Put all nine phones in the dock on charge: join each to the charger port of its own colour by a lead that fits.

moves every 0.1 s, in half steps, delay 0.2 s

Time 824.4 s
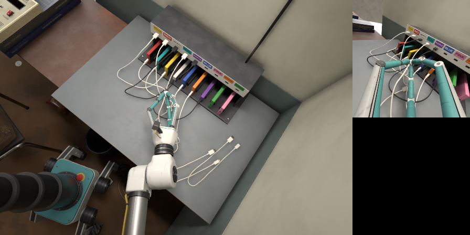C571 R509681334505523597597522490005t500490699i506503697m491504699e477636181

R554476528516528539500
R552480528516528539500
R551482531516526539500
R549484533516526541500
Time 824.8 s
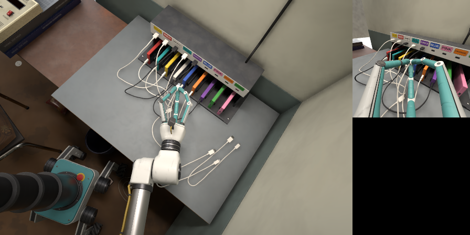C571 R518678337514517598589542480005t500490699i506503697m491504699e474642184

R546486536516526541500i496498499
R545490539516526541500
R541494540516526541500
R539496541516526539500e444564579
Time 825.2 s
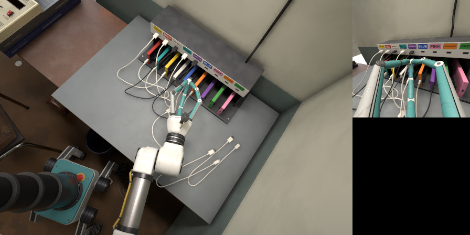C571 R528675343526511596571565473005t500490699i507503697m491504699e465654194

R533500540513524536500e446558580
R527502536511520530500t500507498i494497498m508496497e454548576
R519502530509516522500e462536563
R514502521507512517500e472526548
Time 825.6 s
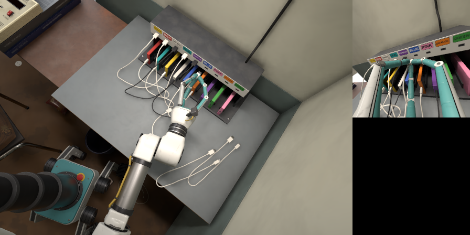C571 R535675349536510593553580471005t500490699i507504697m491505699e457664207

R510498514505508511500e483516534
R507500508502506508500e492510521
Re497504511
hold
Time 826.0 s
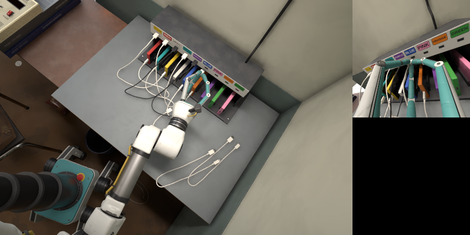C571 R538676352540510591545584471005t500491699i506504698m492505699e452668213

hold
hold
hold
hold
hold
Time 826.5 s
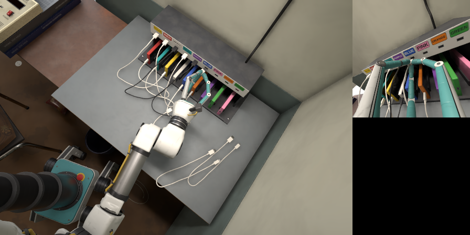C571 R538676352541510591544585471005t500491699i506504698m492505699e452668214

R495494497
hold
hold
R498496499
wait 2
R500496500500498500500
R502494501500496500500
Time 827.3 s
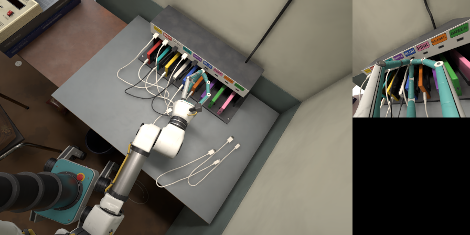C571 R538676352541510591544585471005t500491699i506504698m492505699e452668214

R505494503
R505496503
R501496504
hold
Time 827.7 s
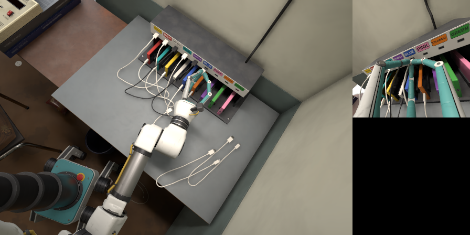C571 R539675352539510591545585471005t500491699i506504698m492505699e454667213

R498496501
hold
hold
R498496501502498501500
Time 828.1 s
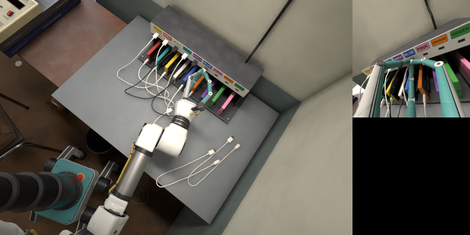C571 R539675353539510592545585471005t500491699i506504698m492505699e455667213

R498496501503496503500
R501498502503496503500
R502498501503496503500
R502498501502494501500
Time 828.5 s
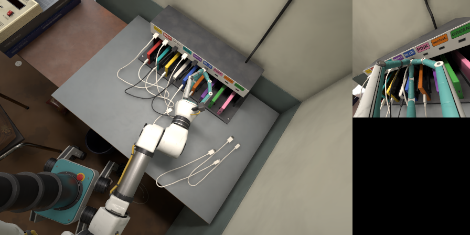C571 R539675353538510592544586473005t500491699i506504698m492505699e456666213

Rt500507498i493496498m509494497
R501498502500496500500t500508497i492495497m511493496
Rt500509497i490494496m512492495
R499496502500498500500
